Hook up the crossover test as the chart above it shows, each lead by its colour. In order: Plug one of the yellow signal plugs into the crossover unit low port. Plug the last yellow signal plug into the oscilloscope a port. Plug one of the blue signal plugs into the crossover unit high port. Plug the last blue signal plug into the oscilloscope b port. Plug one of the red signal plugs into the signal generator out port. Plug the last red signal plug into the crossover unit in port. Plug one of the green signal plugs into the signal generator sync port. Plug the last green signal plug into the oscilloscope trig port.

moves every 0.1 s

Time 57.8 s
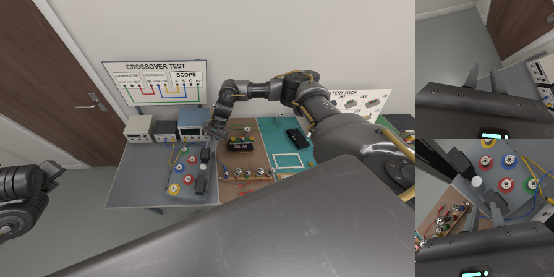C555 R503650339477586455415505552026e574568352 L363617290447579531551501586027e350584217

R528517487505465500500
R528521487506465500500
R527524488506464500500
R525528488506465500500
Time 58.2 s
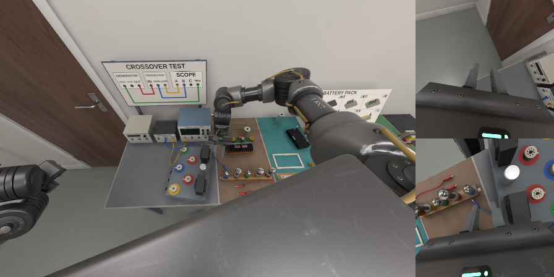C555 R514659334500590456400502504026e568568353 L363617290447579531551501586027e350584217

R524533489506466501500
R521535491506469502500
R518536492505473502500
R513532494504481502500
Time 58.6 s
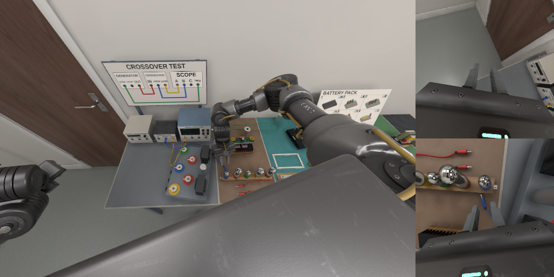C555 R523673330514593466407501463026e563573352 L363617290447579531551501586027e350584217

R508527497502489501500e493513496
R504519499501495500500e495508497
Re496503499
hold
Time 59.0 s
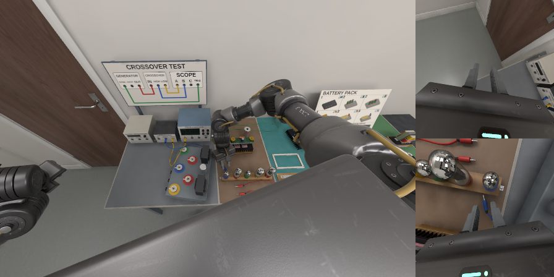C555 R524680330516594468410501457026e560577350 L363617290447579531551501586027e350585217

hold
hold
R500500500
R500502500
R500509500500501500500
